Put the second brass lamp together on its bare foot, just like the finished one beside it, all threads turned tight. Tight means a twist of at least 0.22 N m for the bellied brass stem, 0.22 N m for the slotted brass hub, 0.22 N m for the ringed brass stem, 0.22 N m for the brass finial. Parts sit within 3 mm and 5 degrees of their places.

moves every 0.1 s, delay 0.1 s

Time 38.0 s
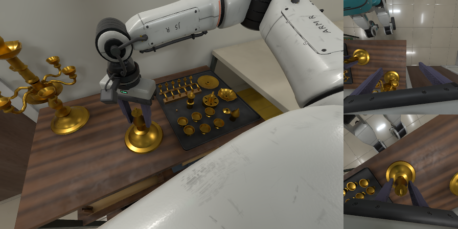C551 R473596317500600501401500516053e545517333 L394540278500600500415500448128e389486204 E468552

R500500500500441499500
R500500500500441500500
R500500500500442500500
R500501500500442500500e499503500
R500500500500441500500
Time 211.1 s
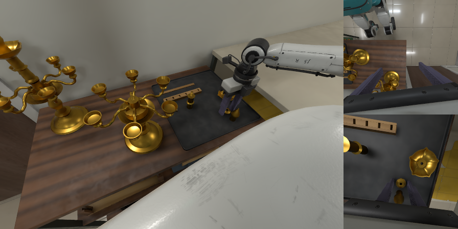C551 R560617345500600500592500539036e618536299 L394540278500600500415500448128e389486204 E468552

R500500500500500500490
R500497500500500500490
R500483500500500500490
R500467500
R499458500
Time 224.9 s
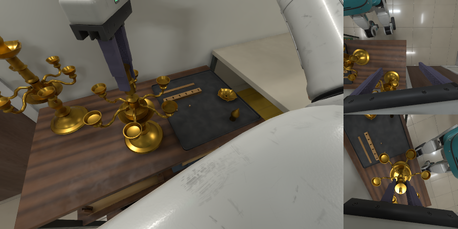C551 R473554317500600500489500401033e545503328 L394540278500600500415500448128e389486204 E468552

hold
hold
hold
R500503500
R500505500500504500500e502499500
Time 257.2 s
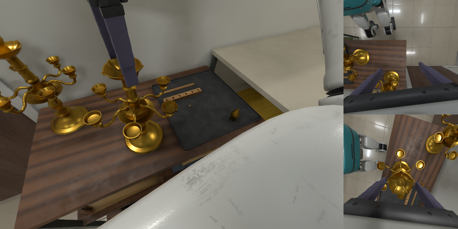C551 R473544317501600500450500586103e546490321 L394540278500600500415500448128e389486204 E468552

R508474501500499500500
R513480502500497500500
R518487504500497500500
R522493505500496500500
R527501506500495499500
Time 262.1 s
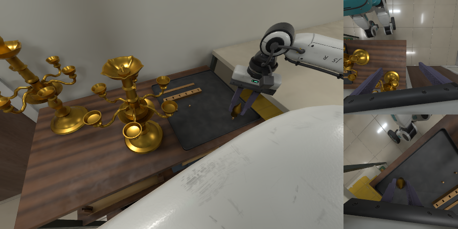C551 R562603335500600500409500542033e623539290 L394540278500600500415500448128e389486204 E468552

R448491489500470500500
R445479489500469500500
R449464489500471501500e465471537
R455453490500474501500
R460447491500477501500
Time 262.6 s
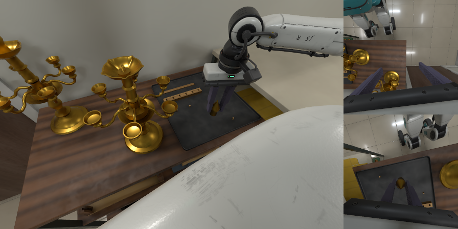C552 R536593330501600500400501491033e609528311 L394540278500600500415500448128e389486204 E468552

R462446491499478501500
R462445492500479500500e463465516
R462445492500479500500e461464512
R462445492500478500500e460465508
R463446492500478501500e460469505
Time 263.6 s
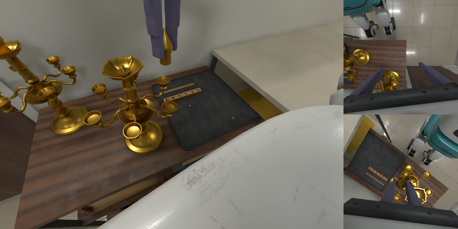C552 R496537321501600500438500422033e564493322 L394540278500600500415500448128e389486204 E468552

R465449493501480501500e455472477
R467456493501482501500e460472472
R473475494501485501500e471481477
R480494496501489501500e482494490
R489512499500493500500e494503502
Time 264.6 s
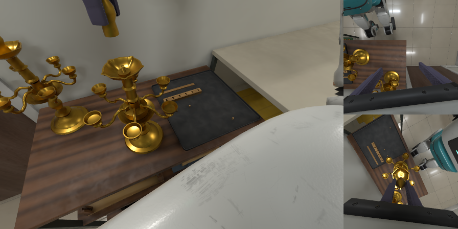C551 R473521316500600501480501402033e543481313 L394540278500600500415500448128e389486204 E468552

R500526500e506509508
R501523500e505507507
R501513500
R500503500
hold
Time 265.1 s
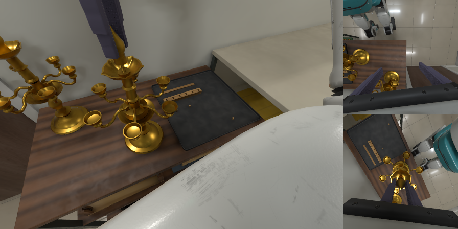C552 R473534316500600501480501402033e545485317 L394540278500600500415500448128e389486204 E468552

hold
R500500500
R501502500
R501505500
R500505500
R500503500
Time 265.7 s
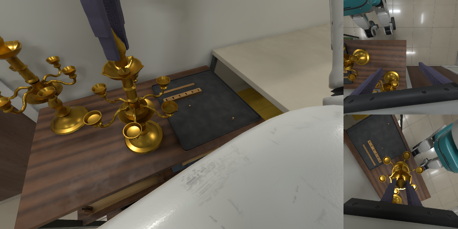C551 R473535317500600501480501402033e546486318 L394540278500600500415500448128e389486204 E468552

hold
hold
hold
R500503499
R500507499500504501500
R500505500500524501500
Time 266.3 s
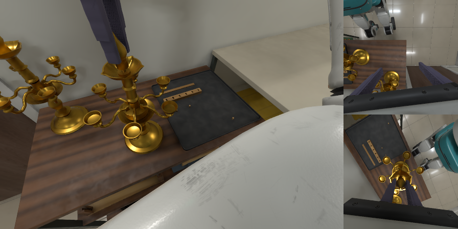C551 R473537316500600501480501402033e546486318 L394540278500600500415500448128e389486204 E468552

R500501499499546500500e502489491
R500500499499557500500
R500500499499559500500e502486488
R500500499499559501500
R500500499499559501500e502486486
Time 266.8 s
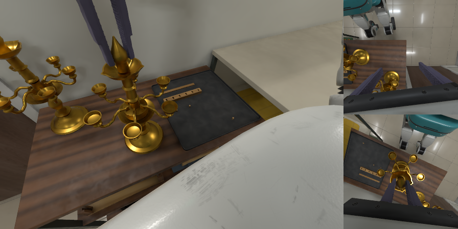C552 R473538317500600501415501447033e547481314 L394540278500600500415500448128e389486204 E468552

R500500499499558501500
R500500500500558501500e501486484
R500500500500559501500
R500500500500559501500
R500500500500559501500e501493491
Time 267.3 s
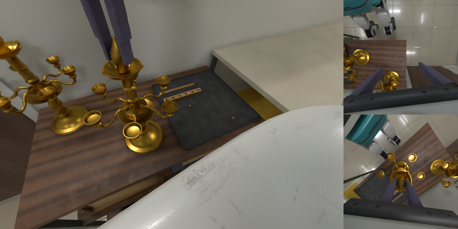C552 R473538317500600500410500543033e547474306 L394540278500600500415500448128e389486204 E468552

R500500500501559500500e501497497
R500500500501558500500e501500500
R500500500500558500500e501500500
R500500500500559500500e501500499
R500500500501559500500e501500500
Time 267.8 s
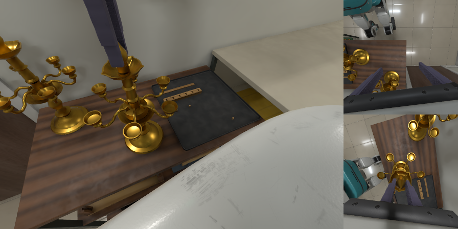C552 R473538317500600499511501599033e547472304 L394540278500600500415500448128e389486204 E468552

R501500500500559500500e501499499
R501500500500559500500e501499499
R500500500500559500500e500501501
R500500500500559500500e500502502
R500500499500559500500e500499499
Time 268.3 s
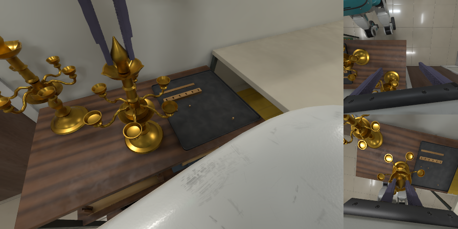C551 R473538317500600500594500534033e547472304 L394540278500600500415500448128e389486204 E468552

R500500499500558500500e500498498
R500500499500558500500e500500500
R500500500500559500500e501501502
R500500499499559500500
R500501499500555500512
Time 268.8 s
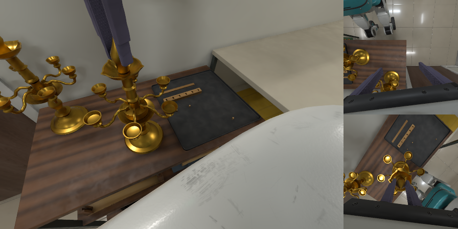C552 R473539317500600500572500430033e547472304 L394540278500600500415500448128e389486204 E468552

R500500500500534500500
R500500500500512500500
hold
hold
R500500500
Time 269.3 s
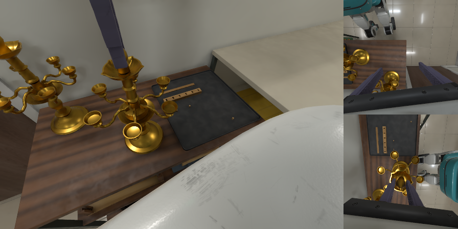C552 R473539317500600500526500403045e546469300 L394541278500600500415500448128e389486204 E468552

R500500500500495500500
R500500500500475500500
R500500500500453500500
R500501500500443500500
R500501500500441500500
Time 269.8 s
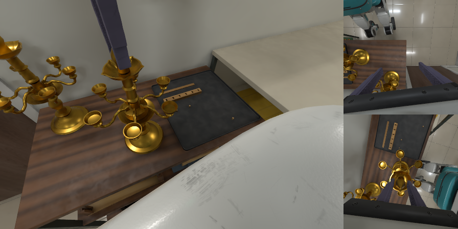C551 R473539316500600500560500420045e547472304 L394541278500600500415500448128e389486204 E468552

R500500500500441499500
R500500500500442499500
R500500500500442500500e500513513
R501500500500441500500
R500500500500441500500
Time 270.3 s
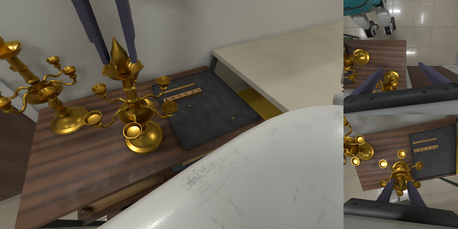C552 R473539316500600500598500519045e547480313 L394541278500600500415500448128e389486204 E468552

R500501500500441500500
R500501501500441500500e498512509
R500500500500441500500
R500500499500442500500
R500500500500442500500
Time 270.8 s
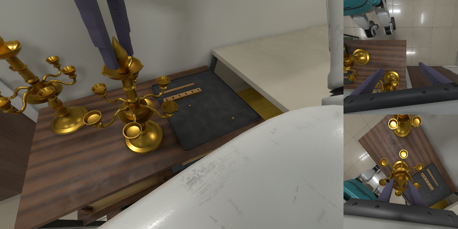C551 R473538317500600500525500597045e546488319 L394540278500600500415500448128e389486204 E468552

R500500501500441500500e496511507
R500500500500441500500e499503502
R500500499500441500500e499502501
R500500500500441500500e499500500
R500500501500441499500e499500500
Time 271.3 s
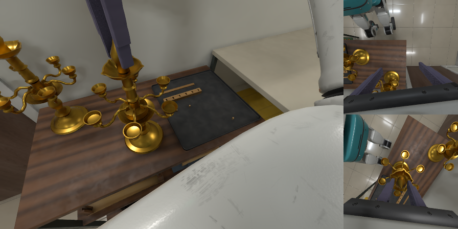C551 R473538316500600500424500565045e545492322 L394540278500600500415500448128e389486204 E468552

R500500500500441500500e500498499
R500500499500441500500e500501501
R500500500500442500500e500500500
R500500500500441500500e500499499
R500500500500441500500e500500500
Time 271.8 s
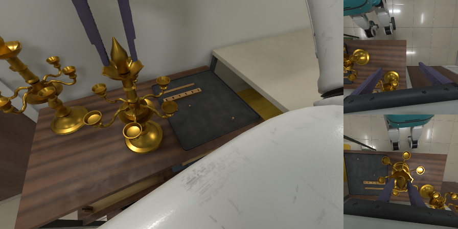C551 R473539317500600500408500460045e545492322 L394540278500600500415500448128e389486204 E468552

R500500500501441500500
R500500500501445500500e496509505
R500501500500466500500
R500500500
R500500500500499500500
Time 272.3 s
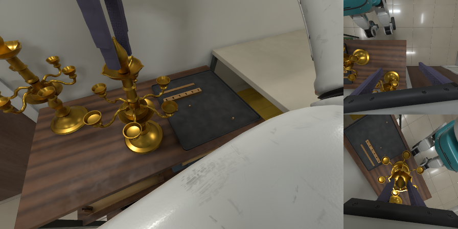C552 R473539316500600500481500402045e544495324 L394540278500600500415500448128e389486204 E468552

hold
R500500500500500500460
R500500500500500500460
R500500500500500500460
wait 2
R500500499500500500490
R500500499500504500490
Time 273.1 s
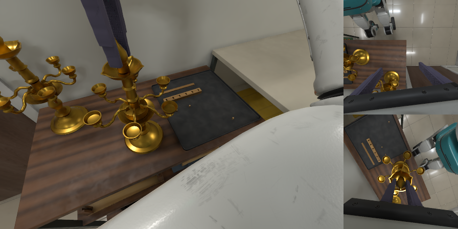C552 R473539317500600500482500402033e544495324 L394540278500600500415500448128e389486204 E468552

R500500499500525500490
R500500499500547500500e503489494
R500500500500556500500
R500500500500557500500e504487492
R500500500500558500500
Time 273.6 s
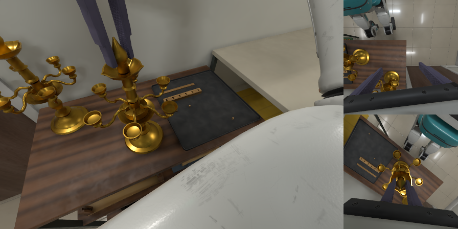C551 R473539317500600500430500428033e545492322 L394540278500600500415500448128e389486204 E468552

R500500500500558500500e503487490
R500500500500558500500
R500500500500558500500e503486489
R501500500500558500500
R501500500500558500500
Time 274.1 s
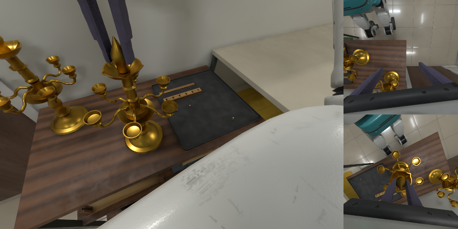C551 R473539317500600500404500530033e547484316 L394540278500600500415500448128e389486204 E468552

R501500500500558500500e502486487
R501500500500558500500
R501500500500558500500e500485484
R501500500500558500500
R501500500500558500500
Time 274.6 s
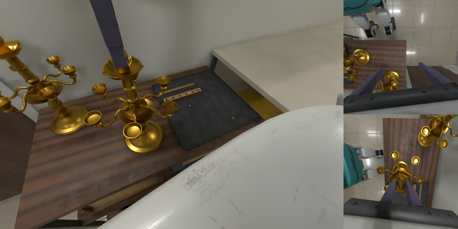C551 R473539317500600500484500599033e547477309 L394540278500600500415500448128e389486204 E468552

R501500499500558499500
R501500499500558499500e499494493
R501500499500558500500e500500500
R501500499500558500500e500500500
R501500499500558500500e500500500
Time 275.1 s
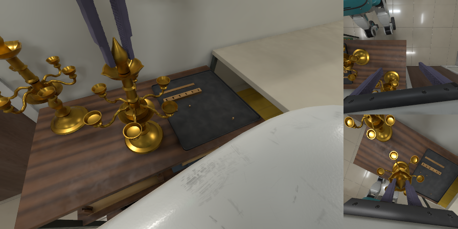C552 R473539317500600500581500559033e547473304 L394540278500600500415500448128e389486204 E468552

R501500499500557500500e501501502
R501500499499557500500e500500500
R501500499499558500500e500499499
R500500499500558500500e500500500
R500500499500558500500
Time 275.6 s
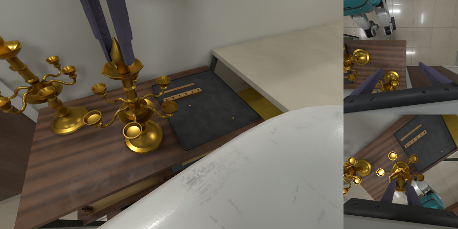C551 R473539317500600500589500454033e547472304 L394540278500600500415500448128e389486204 E468552

R500500499500554500512
R500500499500534500500
hold
hold
hold
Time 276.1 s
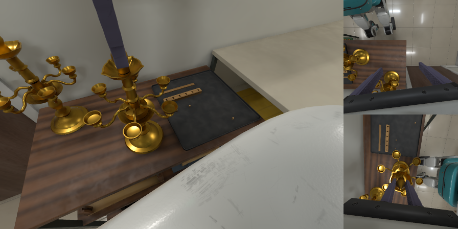C552 R473539317500600500535500406033e546470300 L394540278500600500415500448128e389486204 E468552

R500500500500500500500
R500500501500496500500
R500500501500475500500
R500500500500453500500
R500500500500443500500
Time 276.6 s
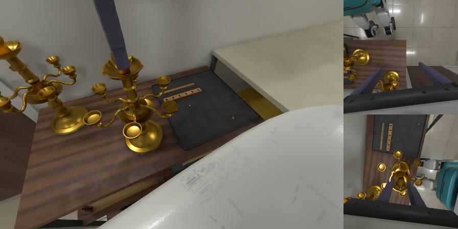C551 R473539317500600500549500413045e547471302 L394540278500600500415500448128e389486204 E468552

R500500500500441500500
R500500500500441500500
R500500500500441500500e500513513
R500501500500442500500
R500500500500442500500
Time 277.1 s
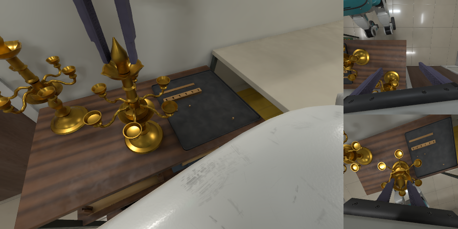C552 R473539316500600500600500505045e547479311 L394540278500600500415500448128e389486204 E468552

R500500500500441500500
R500500500500441500500e498512511
R500501500500441500500
R500501500500441500500
R500501500500441500500
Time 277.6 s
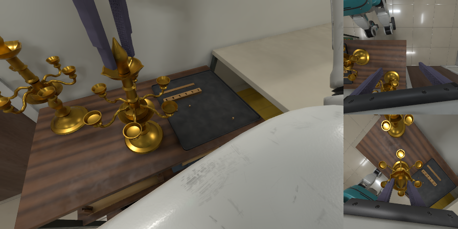C551 R473539317500600500539500592045e546486318 L394540278500600500415500448128e389486204 E468552

R500500500500442500500e497511507
R500500500500442500500
R500500500500441500500e498503502
R500500500500441500500
R500499500500441500500e500500500
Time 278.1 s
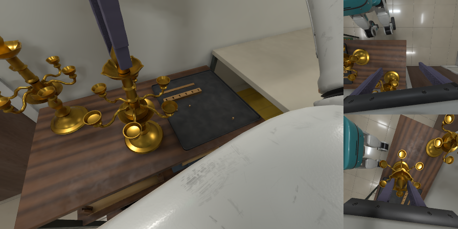C552 R473539317500600500434500575045e545492322 L394540278500600500415500448128e389486204 E468552

R500500500500441499500e499500500
R500500500500441500500e500499499
R500501500500441500500e500500500
R500500500500441500500e500499499
R500500500500441500500e499501501
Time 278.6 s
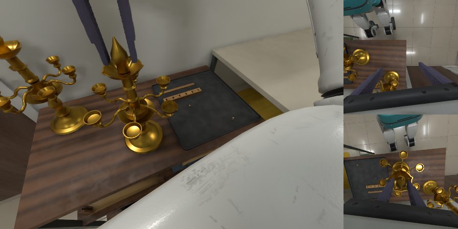C551 R473539317500600500404500473045e545493322 L394540278500600500415500448128e389486204 E468552

R500500500500442500500e500500500
R500500500500441500500
R500500500501445500500e497508504
R500500500501466500500
R500500500500488500500
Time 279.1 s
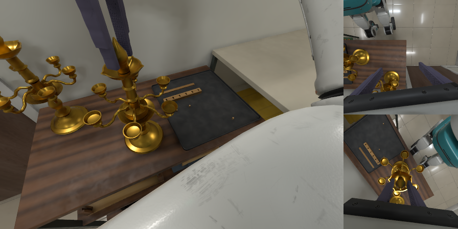C551 R473539317500600500480500402045e544495324 L394540278500600500415500448128e389486204 E468552

R500500500
hold
R500500500500501500460
R500500500500501500460
R500500500500500500460
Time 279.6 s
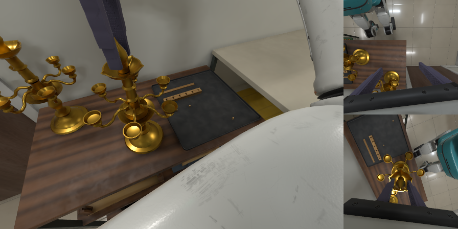C551 R473539317500600500490500400045e544495324 L394540278500600500415500448128e389486204 E468552

R500500500500500500465
R500500499500504500500
R500500499500525500500
R500500499500547500500e504489494
R500500499500557500500
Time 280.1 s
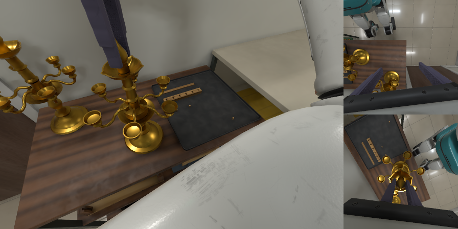C552 R473539317500600500474500403033e544494323 L394540278500600500415500448128e389486204 E468552

R500500500500559500500
R500500500500559500500e504486491
R500500500500559500500
R500500500500559500500e503486489
R500500500500559500500
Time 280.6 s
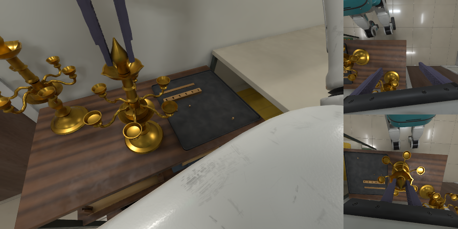C551 R473539317500600500402500480033e546487319 L394540278500600500415500448128e389486204 E468552

R501500500500559500500e503486488
R501500500500559500500
R501500500500559500500e501485487
R501500500500558500500
R501500500500558500500e500485484
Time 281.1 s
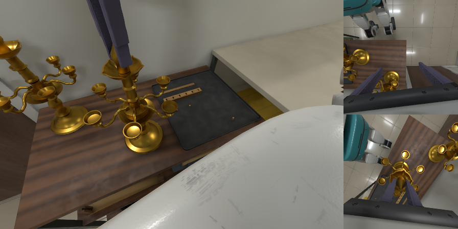C552 R473539317500600500439500579033e548480312 L394540278500600500415500448128e389486204 E468552

R501500500500559499500
R501500500500559499500
R501500500500559500500
R501500499500559500500e499492490
R501500499500559500500e500497497
